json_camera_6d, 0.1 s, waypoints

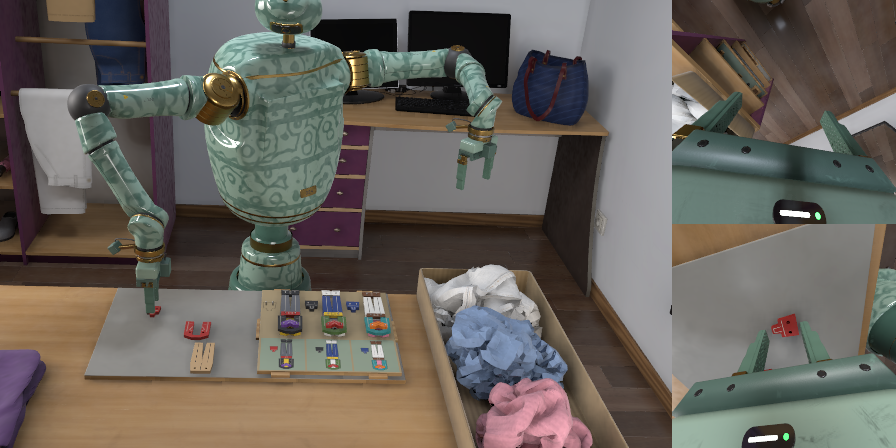R -434 184 1859, -6 90 44, -5 -44 90, 45. L 376 -121 2146, -6 90 43, 71 -27 65, 110. Base. Camera 1042, 6 -90 -43
{"right": {"position": [-0.434, 0.184, 1.859], "rotation": [-0.997, -0.035, -0.068, -0.046, -0.439, 0.897], "gripper": 0.045}, "left": {"position": [0.376, -0.121, 2.146], "rotation": [-0.706, -0.344, 0.619, 0.706, -0.272, 0.654], "gripper": 0.110}, "base": [0.000, 0.000, 0.000]}

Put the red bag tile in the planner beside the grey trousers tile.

{"right": {"position": [-0.434, 0.192, 1.866], "rotation": [-0.997, -0.035, -0.068, -0.046, -0.439, 0.897], "gripper": 0.045}, "left": {"position": [0.376, -0.121, 2.146], "rotation": [-0.706, -0.344, 0.619, 0.706, -0.271, 0.654], "gripper": 0.110}, "base": [0.000, 0.000, 0.000]}
